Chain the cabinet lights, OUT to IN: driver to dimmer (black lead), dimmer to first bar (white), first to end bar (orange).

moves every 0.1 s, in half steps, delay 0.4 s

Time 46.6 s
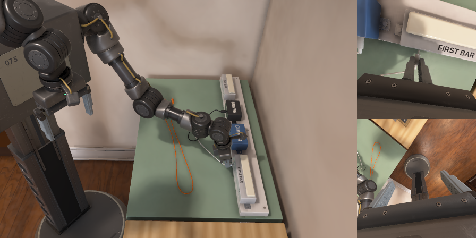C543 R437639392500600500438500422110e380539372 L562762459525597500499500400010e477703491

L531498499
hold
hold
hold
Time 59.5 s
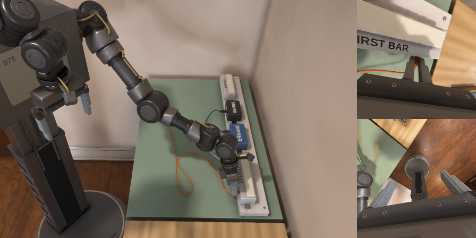C543 R436639393500600500438500422110e380539372 L564762424523593470499470405010e484691471

L500500500
L496500502
hold
hold
hold
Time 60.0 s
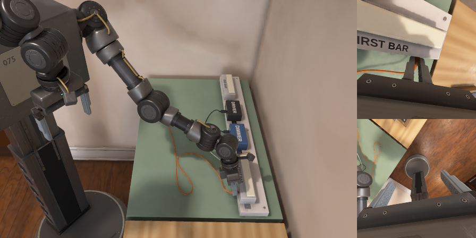C543 R436639392500600500438500422110e380539372 L565762424523593470500470405010e484691471

hold
L500500500
hold
hold
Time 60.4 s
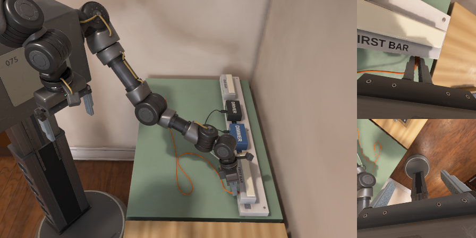C543 R438639392500600500438500422110e380539372 L565762424526592470499469405010e481694471

hold
L500500500
hold
hold
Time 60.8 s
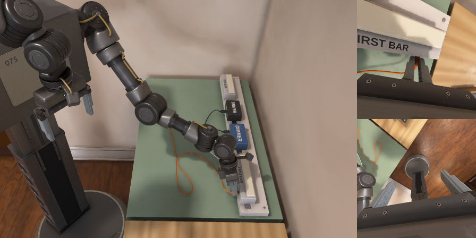C543 R437639392500600500438500422110e380539372 L565762424526592470499469405010e481694471

hold
L500500500500500500519
hold
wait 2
L496492502
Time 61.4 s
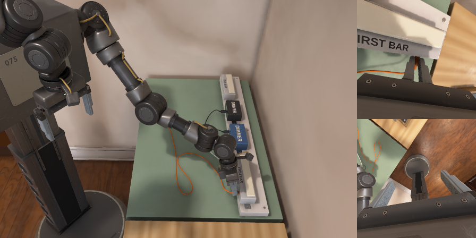C543 R437639392500600500438500422110e380539372 L565762424526592470500469405010e481694471

L485466510500494500500
L469442528503486501500
L454448567504476500500
L445466601507468501500
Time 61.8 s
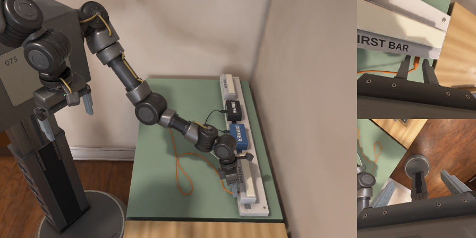C543 R437639392500600500438500422110e380539372 L565762424526592470500469405029e481694471

L443488623508462503500
L447496627508458503500
L447504630508458503500
L447502630508458503500
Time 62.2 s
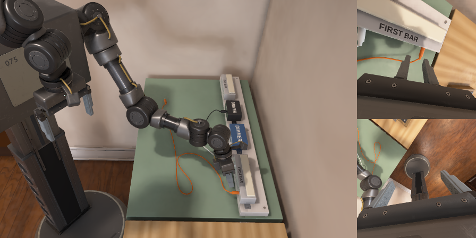C543 R437639392500600500438500422110e380539372 L558753433529593475510471405029e472701474

L444502629506458503500
L445500627506458503500
L444502629507458505500
L444500629507458505500
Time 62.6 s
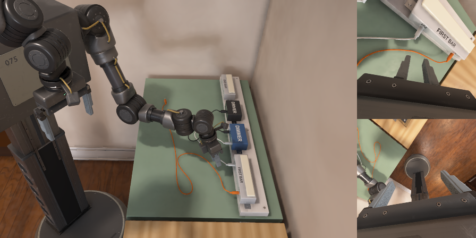C543 R437639392500600500438500422110e380539372 L547752457532594488536476410029e459711489

L444502629507458505500
L444502629506460506500
L443500627506460506500
L442500626506460506500
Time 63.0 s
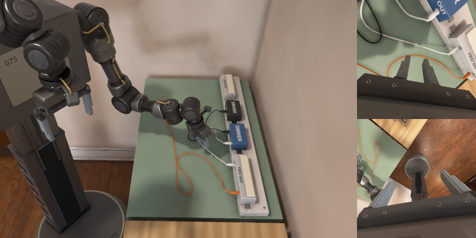C543 R437639392500600500438500422110e380539372 L536752482531595501561481423029e451715509

L442500626506458508500
L442500626506458508500
L444500625504458507500
L442500626504458507500
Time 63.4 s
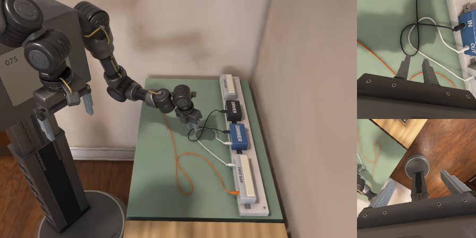C543 R437639392500600500438500422110e380539372 L524752507526596512580486442029e443714528

L441500624504460507500
L441502624504460507500
L440506622502460508500
L443512618502460508500
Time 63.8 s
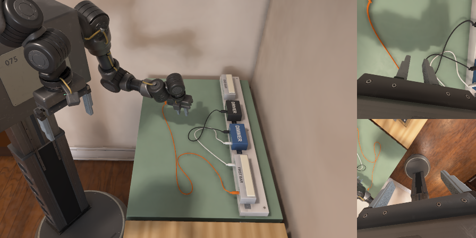C543 R437639392500600500438500422110e380539372 L512752531517596521594491467029e434711540

L449524604502464508500
L457534586501468506500
L467538565501478506500
L477534546502486504500
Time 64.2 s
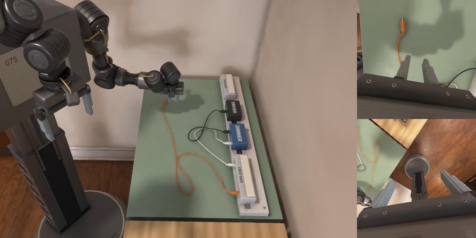C543 R437639392500600500438500422110e380539372 L500753555505597525600496494029e425709544

L488522524
hold
L498502501500500500500
hold
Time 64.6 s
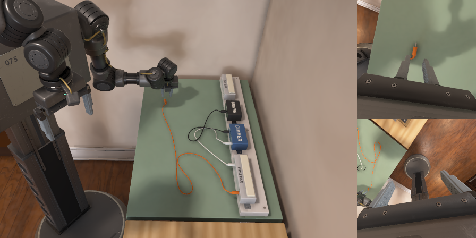C543 R437639392500600500438500422110e380539372 L492759571497597525599500513029e422710541

hold
hold
hold
hold
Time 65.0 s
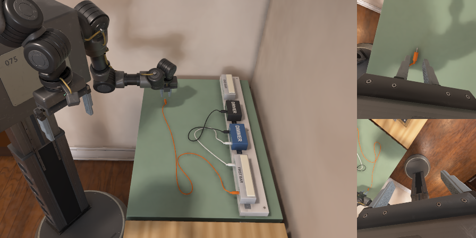C543 R437639392500600500438500422110e380539372 L491761573496597525599500515029e422711539

L499498498
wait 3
L500524500
L500548500
L499558498502498499500
L501548497
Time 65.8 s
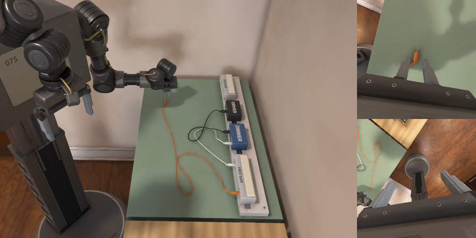C543 R437639392500600500438500422110e380539372 L490761573496597525599500515029e422711539

L499528498
L500512500500500500500
hold
hold
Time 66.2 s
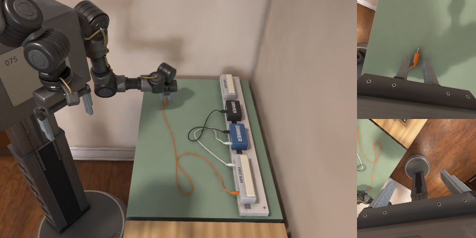C543 R437639392500600500438500422110e380539372 L491768573496597525599500515029e424714532

hold
L500500500500500500470
hold
hold
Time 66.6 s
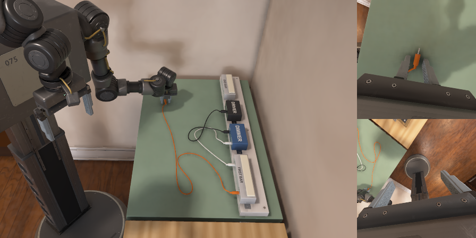C543 R437639392500600500438500422110e380539372 L491772573496597526599500516029e426715529

hold
hold
hold
hold
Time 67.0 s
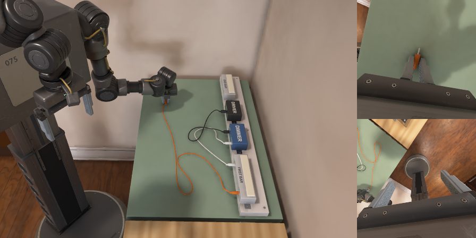C543 R437639392500600500438500422110e380539372 L491772573496597526599500516011e426715529

hold
L502464495501508502500
L506430490500520504500
L519410490499540507500
L537416492498556510500
L565438499500568513500
L590466507503570514500
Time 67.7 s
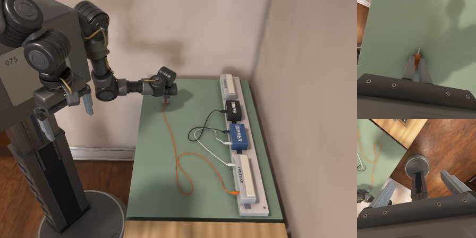C543 R437639392500600500438500422110e380539372 L491770572496596526599500514010e425714531

L603490511505570513500
L606502512506570511500
L605506515507570510500
L603506516509570509500
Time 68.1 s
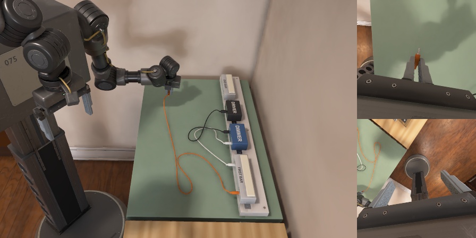C543 R437639393500600500438500422110e380539372 L497754571499596527598506480010e426710542

L603504516510570506500
L604506513510570506500
L605514510511570503500
L602520509511568503500
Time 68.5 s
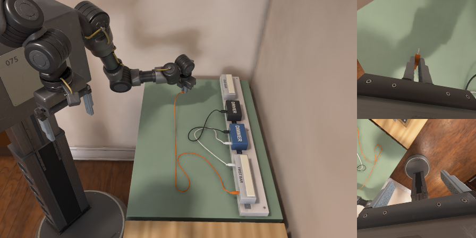C543 R438639392500600500438500422110e380539372 L518754574504595529577516438010e442710539

L591528506512562501500
L578532502509552500500
L563528499506538499500
L551520498504524498500
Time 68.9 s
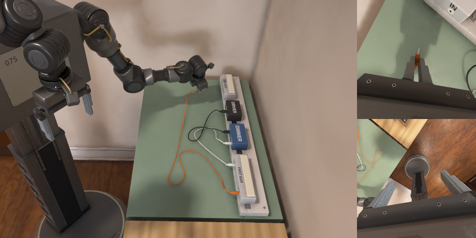C543 R437639392500600500438500422110e380539372 L538756577514594532539524411010e457708537

L531510499
hold
hold
hold
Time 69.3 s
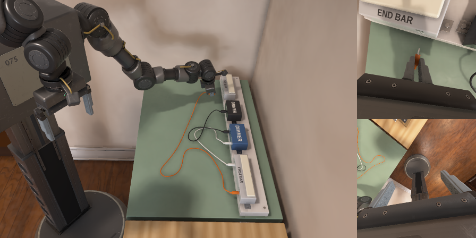C543 R437639392500600500438500422110e380539372 L555761578524592530504530405010e468703537

hold
hold
L500498504
L503498510
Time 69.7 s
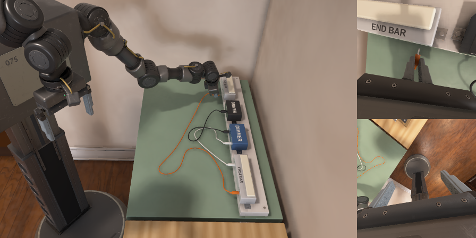C543 R437639392500600500438500422110e380539372 L559763578526592530500531405010e471701537

L505496513
L508496511
L512496505
L516498501
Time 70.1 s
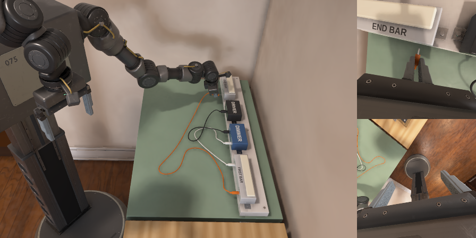C543 R437639392500600500438500422110e380539372 L559762579526592530500531405010e471701537

L521498498
L525500500
L529500498
L531500499
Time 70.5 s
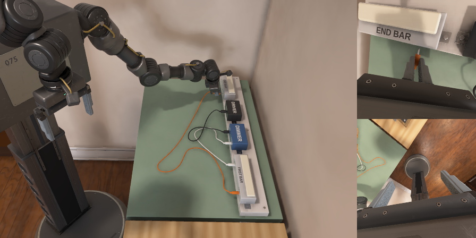C543 R437639392500600500438500422110e380539372 L560762580526592530500531405010e473700538

L533498498501502497500
L537498501
L530500500
hold
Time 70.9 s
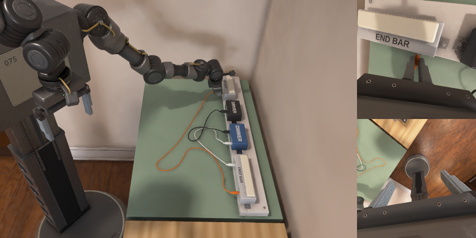C543 R437639392500600500438500422110e380539372 L564762581524592530500531405010e478696539

L525500500
hold
hold
R509502500 L511500499
